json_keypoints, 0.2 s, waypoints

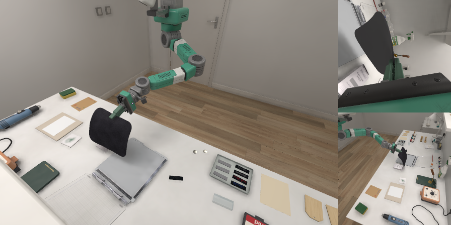R 721 113 953, 97 -4 -25, 25 -1 97, 3. Base. Camera 1056 585 1422, -67 -37 -64, -50 87 2
{"arm": {"points": [605.1, 117.6, 984.0, 718.1, 113.1, 942.3, 724.0, 112.9, 964.7]}, "base": [0.0, 0.0, 0.000]}

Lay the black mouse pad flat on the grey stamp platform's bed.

{"arm": {"points": [639.9, 162.1, 982.0, 753.1, 155.7, 941.4, 758.4, 155.4, 961.3]}, "base": [0.0, 0.1, 0.000]}
